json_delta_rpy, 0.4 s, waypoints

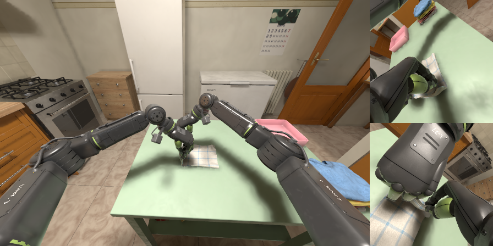R 572 15 884, 1 -2 -100, 2 100 -2, 0, tips 16 39 125, 22 51 126, 7 51 126, -13 47 122, -28 49 109. L 471 16 883, 0 2 -100, -5 100 2, 0, tips 14 -43 125, 21 -49 125, 5 -52 126, -12 -47 122, -28 -48 109. Base. Camera 111 3 1308, 81 2 -58, 2 -100 0

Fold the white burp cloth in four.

{"right": {"position": {"x": 0.5, "y": -43.4, "z": -1.4}, "rotation": {"roll": -0.1, "pitch": 0.1, "yaw": 0.1}, "thumb": {"thumb_x": 5.2, "thumb_y": 43.3, "thumb_z": -25.6}, "index": {"index_x": -3.6, "index_y": -25.1, "index_z": -13.1}, "middle": {"middle_x": -2.1, "middle_y": -12.8, "middle_z": -7.2}, "ring": {"ring_x": 0.0, "ring_y": -0.1, "ring_z": 0.0}, "little": {"little_x": -0.1, "little_y": 0.2, "little_z": 0.0}}, "left": {"position": {"x": 0.8, "y": -42.7, "z": -1.1}, "rotation": {"roll": -0.1, "pitch": -0.1, "yaw": 0.0}, "thumb": {"thumb_x": 6.6, "thumb_y": -41.9, "thumb_z": -25.0}, "index": {"index_x": -2.8, "index_y": 22.9, "index_z": -11.7}, "middle": {"middle_x": -0.1, "middle_y": 14.0, "middle_z": -7.4}, "ring": {"ring_x": 0.1, "ring_y": -0.5, "ring_z": -0.1}, "little": {"little_x": 0.1, "little_y": -0.7, "little_z": 0.0}}}
